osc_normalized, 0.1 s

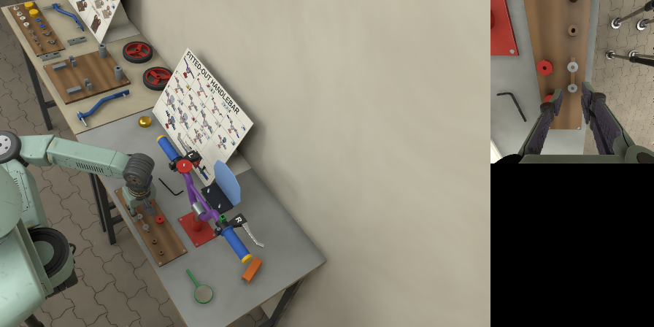R 526 145 60, 0 11 -99, -100 -1 0, 32. Base. Camera 256 -554 1263, 44 45 -78, 82 -56 14

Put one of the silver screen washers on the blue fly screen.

[0.000, 0.005, -0.037, 0.000, 0.000, -0.008, 0.47, 0.000, 0.000, 0.000]
